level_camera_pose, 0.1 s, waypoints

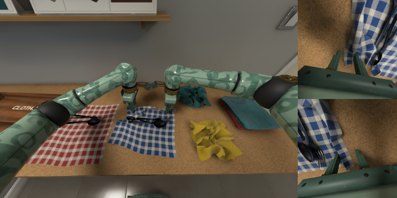R 102 429 352, -2 100 0, 14 0 99, 45. L -88 427 362, 0 100 0, -15 0 -99, 38. Base. Head 0 46. Camera 1265, 0 72 70, 100 0 0
R525607338498600500514500599045 L478607341500600500485500401038 B500500500 E500500

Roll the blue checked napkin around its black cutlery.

R526607339498600500514500599040 B499499500 E501497
